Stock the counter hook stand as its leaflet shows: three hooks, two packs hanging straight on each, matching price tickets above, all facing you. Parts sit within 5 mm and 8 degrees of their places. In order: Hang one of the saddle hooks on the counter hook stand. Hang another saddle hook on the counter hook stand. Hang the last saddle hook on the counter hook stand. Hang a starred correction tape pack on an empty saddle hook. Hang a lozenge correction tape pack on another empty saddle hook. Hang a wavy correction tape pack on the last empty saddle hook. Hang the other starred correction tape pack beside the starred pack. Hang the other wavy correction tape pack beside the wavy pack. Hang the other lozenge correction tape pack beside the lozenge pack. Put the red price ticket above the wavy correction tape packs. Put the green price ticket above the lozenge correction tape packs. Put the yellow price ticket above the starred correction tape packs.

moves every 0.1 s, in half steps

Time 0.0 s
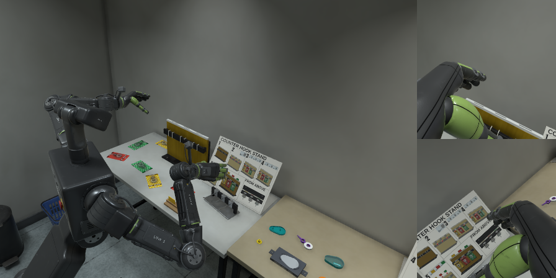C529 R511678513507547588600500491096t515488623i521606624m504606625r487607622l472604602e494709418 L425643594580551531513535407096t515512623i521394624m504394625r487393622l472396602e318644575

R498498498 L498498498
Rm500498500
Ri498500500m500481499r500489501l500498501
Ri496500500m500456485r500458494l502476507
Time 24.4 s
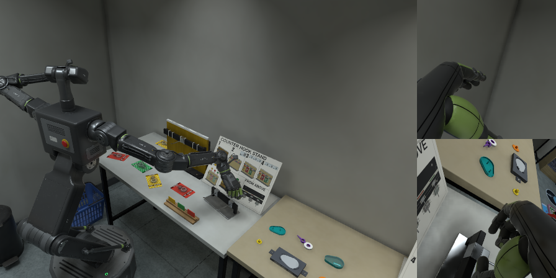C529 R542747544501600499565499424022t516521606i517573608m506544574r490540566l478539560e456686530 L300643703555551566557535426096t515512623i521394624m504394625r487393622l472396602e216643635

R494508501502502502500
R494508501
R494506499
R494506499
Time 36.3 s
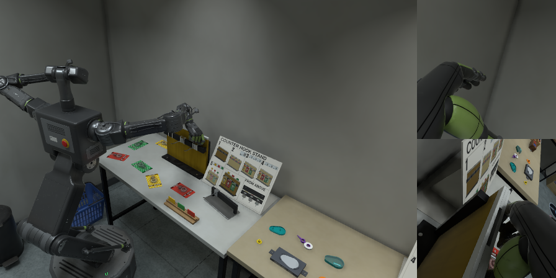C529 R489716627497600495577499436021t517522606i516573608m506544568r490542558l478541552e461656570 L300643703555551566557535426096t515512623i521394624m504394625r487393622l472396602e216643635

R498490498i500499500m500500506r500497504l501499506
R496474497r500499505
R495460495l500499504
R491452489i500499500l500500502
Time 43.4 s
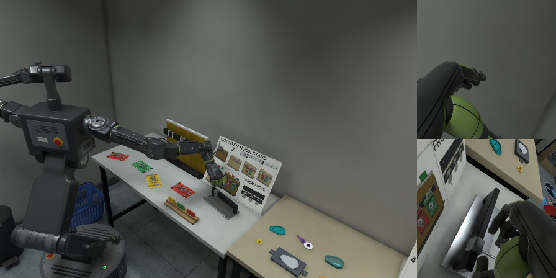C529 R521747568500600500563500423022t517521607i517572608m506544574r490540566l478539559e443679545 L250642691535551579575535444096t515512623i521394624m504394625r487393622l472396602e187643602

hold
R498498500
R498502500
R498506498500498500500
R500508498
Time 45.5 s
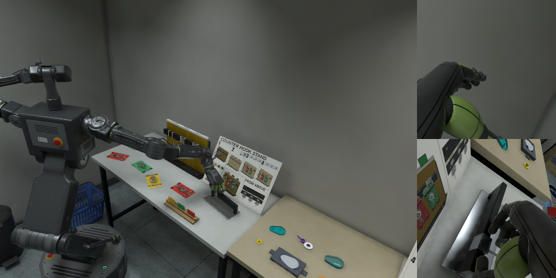C529 R522755566500600500565500424022t517521607i517572607m506544574r490540566l478539559e443680546 L250642691535551579575535444096t515512623i521394624m504394625r487393622l472396602e187643602

hold
Rt500505499i500496500
R500498500i501495500
Rt501505500
Ri501495500
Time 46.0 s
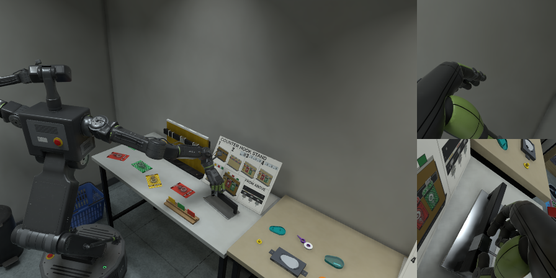C529 R522755566500600500565500424015t517526606i518568607m506544574r490540566l478539559e443680546 L250642691535551579575535444096t515512623i521394624m504394625r487393622l472396602e187643602

Ri500495500
Rt500501500
Rt500502500i500501500
Rt500503500
R498498502t500500499i500498499
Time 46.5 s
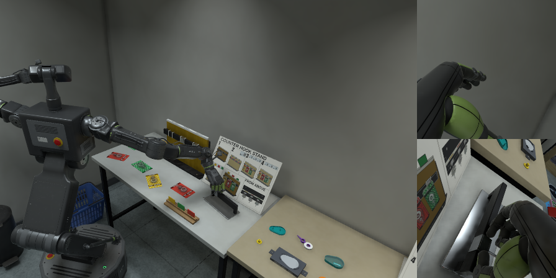C529 R522755566500600500565500424011t517529607i518566607m506544574r490540566l478539559e443680546 L250642691535551579575535444096t515512623i521394624m504394625r487393622l472396602e187643602

R498500502t500502498i501495498m500500498r500500498l500500499
R498502502t500504498i501492498m500500497r500500497l501500497
R498502502t500506498m500500497
Rm500500497r500500497
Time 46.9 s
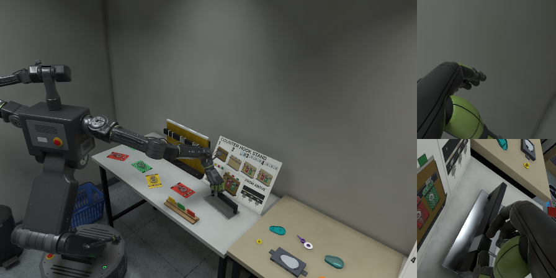C529 R522755566501600500565500424011t518528607i518565607m506544571r490540563l479540557e444680546 L249642691535551579575535444096t515512623i521394624m504394625r487393622l472396602e187643602

R498504502m500500497r500500497l501500498
Rm500500497l500500498
Rm500500497r500500497l500500498
Rm500500497r500500497l500500498
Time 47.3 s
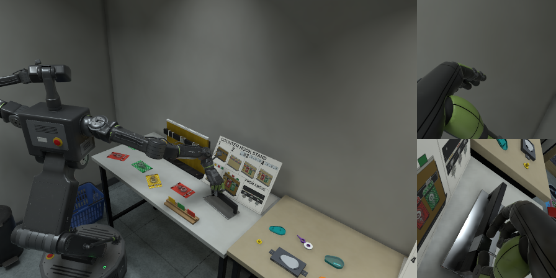C529 R522755566501600500565500424011t517528607i518565607m506544567r490540560l479540554e444680546 L249642691535551579575535444096t515512623i521394624m504394625r487393622l472396602e187643602

hold
Rm500500497r500501498l500501498
hold
hold
R500488502m500501498r499501499l500501499
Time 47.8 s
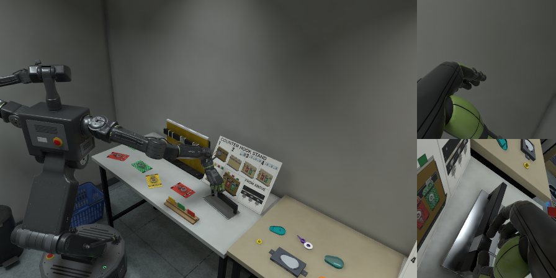C529 R522755566501600500565499424011t517528607i518565607m506544564r491541558l479541552e444680547 L249642691535551579575535444096t515512623i521394624m504394625r487393622l472396602e187643602

R500478502
R500470500
R498466500r500501499
R498466500
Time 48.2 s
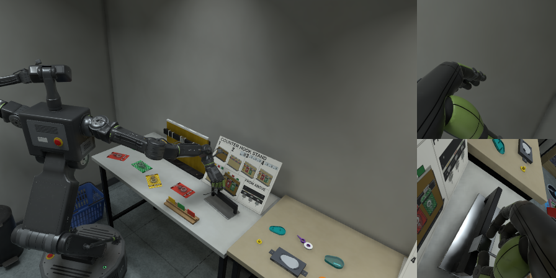C529 R522749566500600500565500424012t517528607i518564608m506545562r490541557l478541552e443679544 L250642691535551579575535444096t515512623i521394624m504394625r487393622l472396602e187643602

R498464502
R492458503499502506500
R483448506497504510500
R464434515496504512500
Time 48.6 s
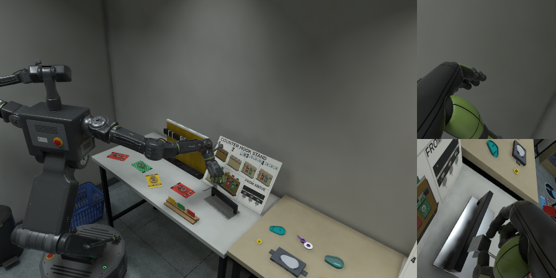C529 R520741566496600499564502423012t517528607i518564608m506545562r490542556l478541551e442678543 L250642691535551579575535444096t515512623i521394624m504394625r487393622l472396602e187643602

R442422522496504514500
R427420528496504512500e492504483
R420424536497504510500e494502487
R421430544497502508500e497486492
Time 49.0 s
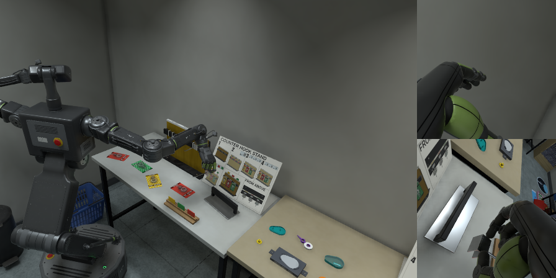C529 R505724572488599498561505421012t517528607i518564608m506545562r490542556l478541551e441678539 L249642691535551579575535444096t515512623i521394624m504394625r487393622l472396602e187643602

R427442547499500506500e502472498
R435452546499500506500e504464501
R444460543e507452505
R445464545499498504500e507444511 Le500500500
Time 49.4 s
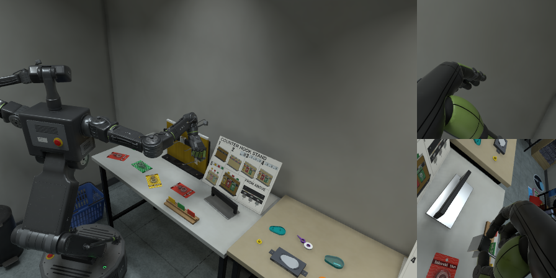C529 R491713581485599497561507421012t517528607i518564608m506545562r490542556l478541551e441670539 L250643691535551579575535444096t515512623i521394624m504394625r487393622l472396602e187643602

R445464549e504436515
R446468553499498504500e507440525
R446468557e508444533
R445470561500498502500e507450537
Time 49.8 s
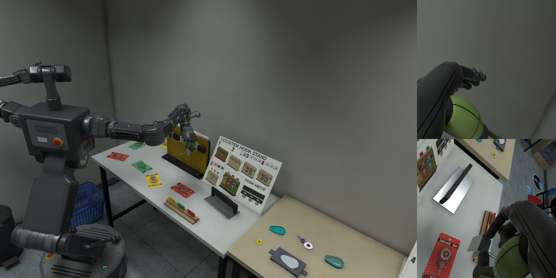C529 R479706593484599497562507422012t517528607i518564608m506545562r490542556l478541551e442657543 L249643691535551579575535444096t515512623i521394624m504394625r487393622l472396602e187643602

R447472563e506454541
R451476564502498500500e506458545
R453478564502496500500e505464549
R455480566502496500500e505468553
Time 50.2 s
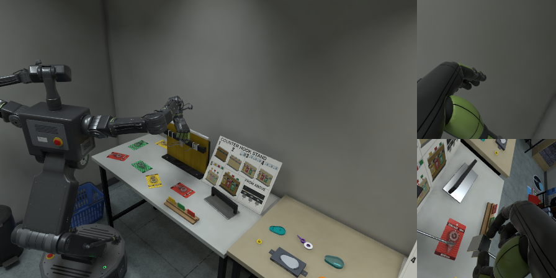C529 R468700606484599496564507423012t517528607i518564608m506545562r490542556l478541551e444648553 L249642691535551579575535444096t515512623i521394624m504394625r487393622l472396602e187643602

R456482569502496498500e504472557
R460484571e500466561
R460486573502496498500e487442569
R456488583502496498500e468416584
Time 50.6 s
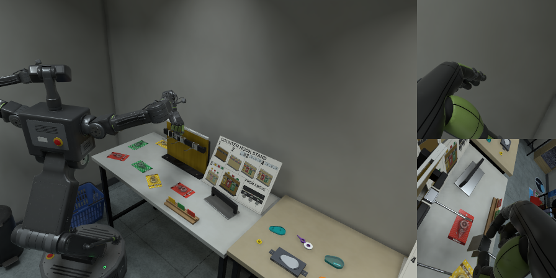C529 R459698622486599497566507425012t517528607i518564608m506545562r490542556l478541551e443639568 L250643691535551579575535444096t515512623i521394624m504394625r487393622l472396602e187643602

R455490593505494497500e452406600
R456496603505494495500e447426610
R457504607505492493500e457464607
R463514606505490491500e466494598
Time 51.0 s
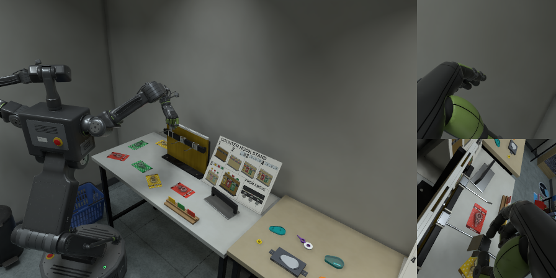C529 R449697644490599497569505428012t517528607i518564608m506545562r490542556l478541551e433624591 L249643691535551579576535444096t515512623i521394624m504394625r487393622l472396602e187643602

R471520597508490489500
R480528570508490487500
R488528543506490487500e488512541
R495516520505494493500
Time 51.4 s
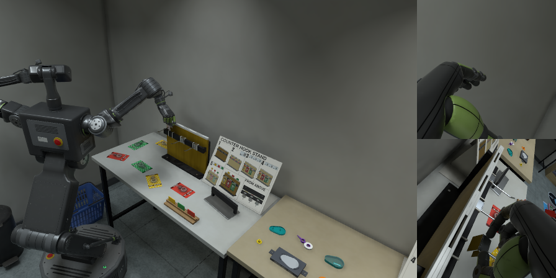C529 R444704660500600500575500434012t517528607i518564608m506545562r490542556l478541551e427626607 L249643691535551579576534444096t515512623i521394624m504394625r487393622l472396602e187643602

hold
hold
hold
R502498498
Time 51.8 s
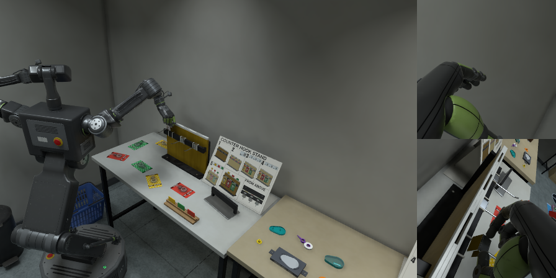C529 R444704661500600502575501434012t517528607i518564608m506545562r490542556l478541551e428626607 L249643691535551579575535444096t515512623i521394624m504394625r487393622l472396602e187643602

Rt500505498i501493496r500501499
R503498496
R505498495
hold
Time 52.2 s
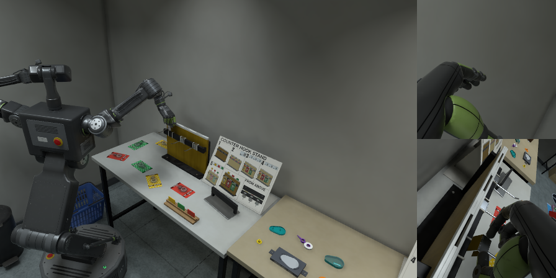C529 R445705661500600502575501434012t518528607i518564608m506545562r490543556l478541551e428627607 L249643691535551579575535444096t515512623i521394624m504394625r487393622l472396602e187643602

hold
hold
R500498498498500500500
R502502500491498505500
R504508503486496510500
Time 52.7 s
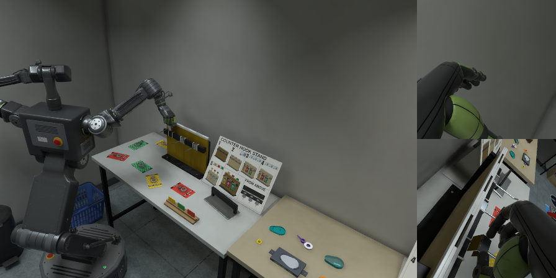C529 R445705661499600499576500435012t518528607i518564608m506545562r490543556l478541551e428627608 L249643691535551579575535444096t515512623i521394624m504394625r487393622l472396602e187643602

R503510505491498509500
R504510503495500503500
R502508500
R502506500500498500500
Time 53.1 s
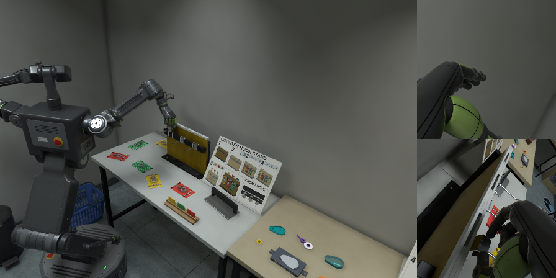C529 R446708661495600493576500435012t518528607i518564608m506545562r490543556l478541551e427629611 L249643691535551579575535444096t515512623i521394624m504394625r487393622l472396602e187643602

R502506500
R502508500500500500500
R502510500498500502500
R502510500
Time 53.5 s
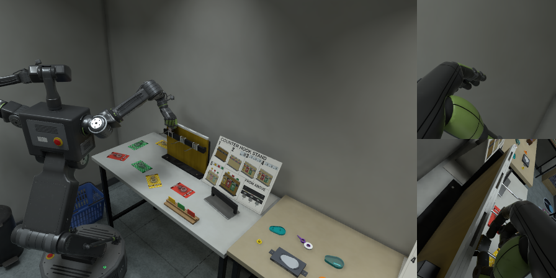C529 R446710662494600493577499436012t518528607i518564608m506545562r490543556l478541551e427631612 L249643691535551579575535444096t515512623i521394624m504394625r487393622l472396602e187643602

R502508502
R502508500500500500500
R502508500
R502508500
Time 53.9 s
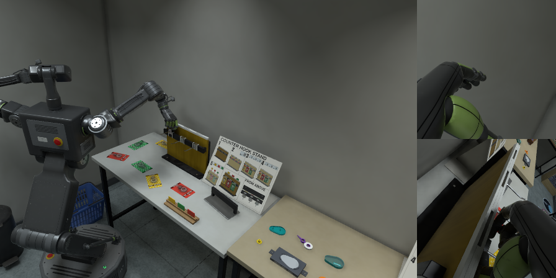C529 R447712662494599492577499436012t518528607i518564608m506545562r490543556l478541551e427632614 L249643691535551579575535444096t515512623i521394624m504394625r487393622l472396602e187643602

R502508500
R500508498500500500500
R501510496
R499510496
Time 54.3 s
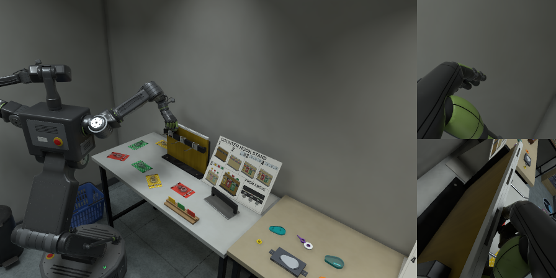C529 R447715663494599492577499436012t518528607i518564607m506545562r490543556l478541551e427633615 L249643691535551579575535444096t515512623i521394624m504394625r487393622l472396602e187643602

R498508498
R500508498
R500508498
R500498498
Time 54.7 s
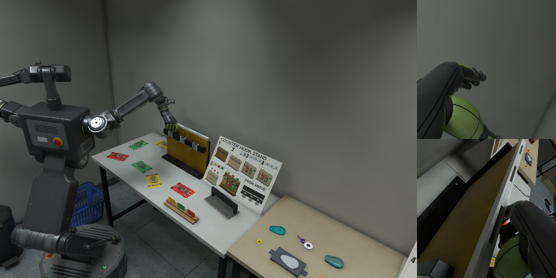C529 R447716663494600492577499436012t517528607i518564607m506545562r490543556l478541551e427634615 L249643691535551579575535444096t515512623i521394624m504394625r487393622l472396602e187643602

hold
hold
hold
hold
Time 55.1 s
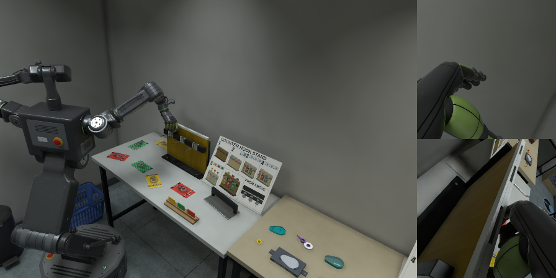C529 R447716663494599492577499436012t517528607i518564607m506545562r490543556l478541551e427634615 L249643691535551579575535444096t515512623i521394624m504394625r487393622l472396602e187643602

hold
Rt500504498i501495498
Rt500501500i500499500
Rt500499500i500501500
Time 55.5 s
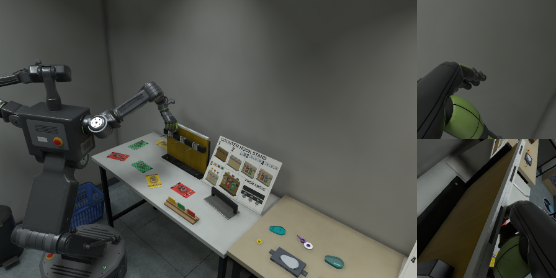C529 R447716663494599492577499436012t517528607i518564608m506545562r490543556l478541551e427634615 L249643691535551579575535444096t515512623i521394624m504394625r487393622l472396602e187643602

Rt500496501i500504500
Rt499494500i499506499m500500501r500500501
Rt499493501i499506500m500499505r500497503l500499504
Rt499494500m500499506r500498506l500499503
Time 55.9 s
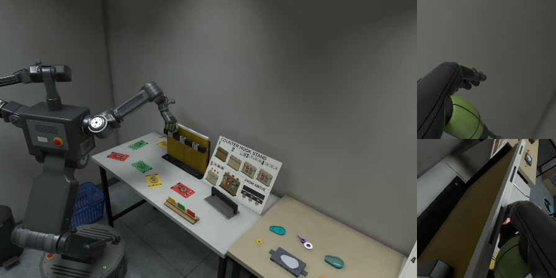C529 R447716663494599492577499436021t517521608i517570607m506544565r490541558l478541553e427634615 L249643691535551579575535444096t515512623i521394624m504394625r487393622l472396602e187643602

Rt500497499m500500506r500499504l500498506
R501494496t500501498m500500506r500500506l501499504
R499478496t500502499m500500506l501499504
R497460494t500502500r500500504
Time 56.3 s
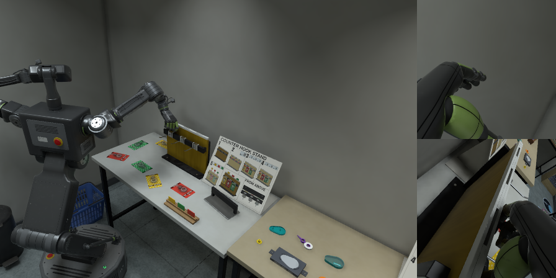C529 R447713662494599492577499436021t517521606i517571607m506544573r490540564l479539558e427633614 L249643691535551579575535444096t515512623i521394624m504394625r487393622l472396602e187643602

R493452491
R492456487l500500501
R493474491r500500501
hold
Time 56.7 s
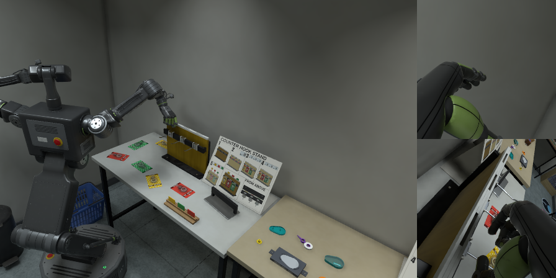C529 R445706661494600492577499436021t517522607i517571607m506544574r490540566l479539560e427629611 L249643691535551579575535444096t515512623i521394624m504394625r487393622l472396602e187643602

hold
hold
R500498498
hold
R498496498
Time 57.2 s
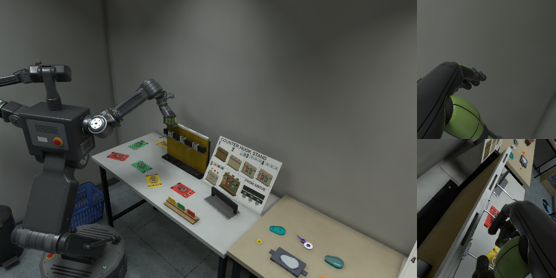C529 R445706661494599492577499436021t517522607i517571607m506544574r490540566l479539560e427629611 L249643691535551579575535444096t515512623i521394624m504394625r487393622l472396602e187643602

hold
R498498498
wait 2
R499494496
R499490494
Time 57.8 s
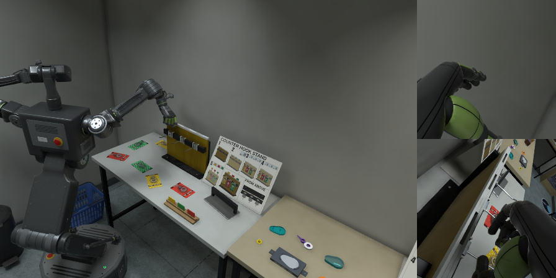C529 R445706661494599492577499436021t517522607i517571607m506544574r490540566l479539560e427628611 L249643691535551579575535444096t515512623i521394624m504394625r487393622l472396602e187643602

R499492494500498500500
hold
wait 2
Rt500500501i499502502
Rt501495508i498508510
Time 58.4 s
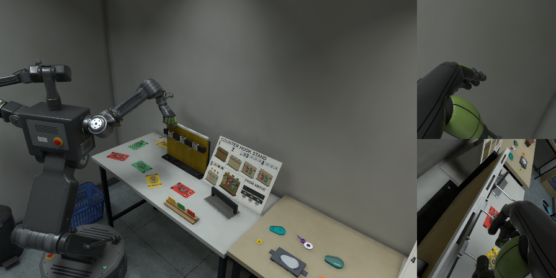C529 R445705660494599492577499437021t517522607i517572608m506544574r490540566l479539560e427628610 L249643691535551579575535444096t515512623i521394624m504394625r487393622l472396602e187643602

Rt503483516i498521517
Rt500472516i499527514
Rt500472508i501521506
Rt497483501i501511500
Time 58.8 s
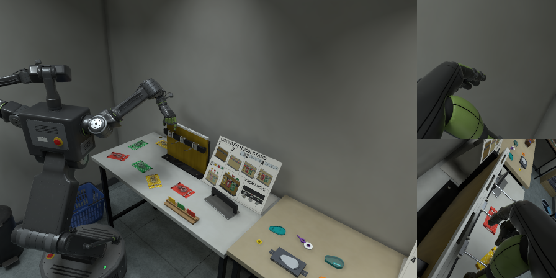C529 R445705660494599492577499437061t518496625i515600625m506544574r490540566l479539560e427628610 L249643691535551579575535444096t515512623i521394624m504394625r487393622l472396602e187643602

Rt498492498i501506498
Rt498497499i500504499
hold
hold
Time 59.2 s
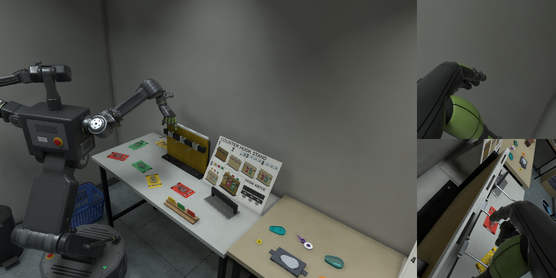C529 R445705660494599492577499437072t515488623i515606623m506544574r490540566l479539560e427628610 L249643691535551579575535444096t515512623i521394624m504394625r487393622l472396602e187643602

hold
hold
Re491492505
Re483484508
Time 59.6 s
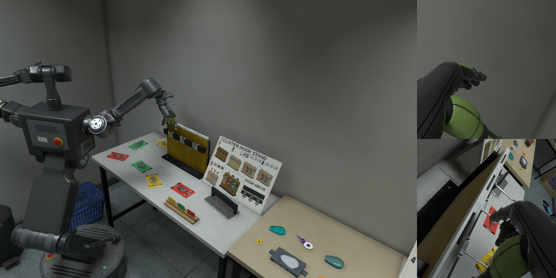C529 R445705660494599492577499437072t515488623i515606624m506544574r490540566l479539560e426627610 L249643691535551579575535444096t515512623i521394624m504394625r487393622l472396602e187643602

Rt500502501i500499501e479480509
R497492492505492505500t500518502i500488502
R494484483515480510500t500517502i500489502e539502435
R491476475524470513500t500513500i500488500e560512401
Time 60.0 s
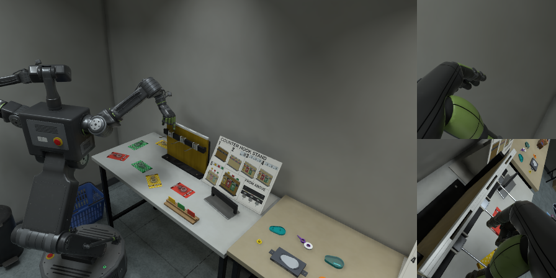C529 R444703658490599498583508445050t515504625i515592627m506544574r490540566l479539560e428625605 L249643692535551578575534444096t515512623i521394624m504394625r487393622l472396602e187643602

R488472472528464514500t500502499e553514390
R480470471530460514500t500502500e545520389
R474470470531456512500t500504500i500505499e544538385
R465472473529454508500t500509500i500498501m500500499r500500499l500500499e541558393
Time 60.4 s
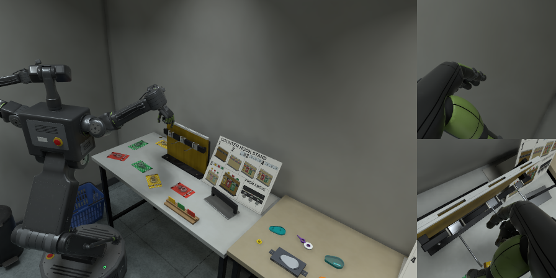C529 R438696653477596516594526478046t515507625i515592625m506544574r490540566l479539560e439630580 L249643691535551579575535444096t515512623i521394624m504394625r487393622l472396602e187643602

R457476474529454506500t500499500i500497500m500499500r499500500l501500500
R454478482528456502500t500502500i500491500r500500499l500500499
R451482491527456498500t500505500i500489500m500500497r500500497l500500498e521580448
R447488501525458493500t500499500i499500500m500500501r500500501l500500501e516576470
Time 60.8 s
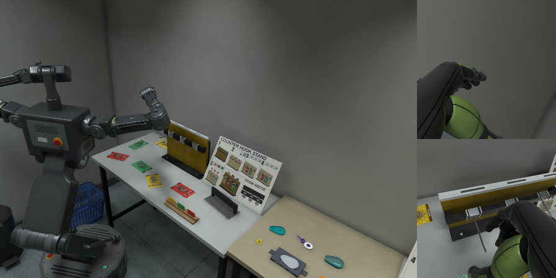C529 R427692650470591527595526517036t515512625i515582626m506544572r490540564l478539558e446648563 L249643691535551579575535444096t515512623i521394624m504394625r487393622l472396602e187643602

R444496511526458489500i500503500r500500501l500500501
R445504521524460487500m500500502r500500502e513580508
R449512533518464484500e512604542
R458518543514468484500e505616563
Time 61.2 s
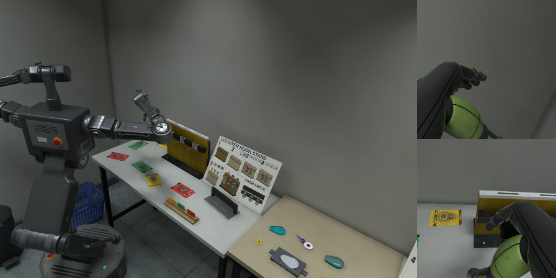C529 R415694656471590533587511548043t515507625i515586626m506543574r490540566l478539560e449668566 L249643691535551579575535444096t515512623i521394624m504394625r487393622l472396602e187643602

R467528552513472482500
R472534561511476479500
R476546573507476477500
R482558584502476474500
